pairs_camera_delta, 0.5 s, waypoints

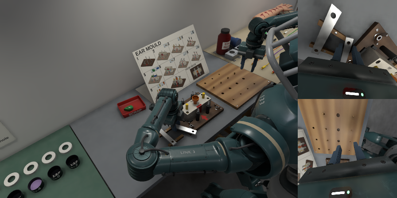R 482 -153 1004, 11 73 67, 81 33 -48, 38. L 126 123 945, 24 64 73, 45 -74 50, 29. Base. Camera 751, -10 -73 -67

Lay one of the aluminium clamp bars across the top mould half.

R: position x=+0 y=+0 z=+0 | L: position x=-1 y=-4 z=-4 rotation rx=+0.2 ry=-0.2 rz=+0.2 grip=-29 | base forward=+0 left=+0 turn_left=+0.0
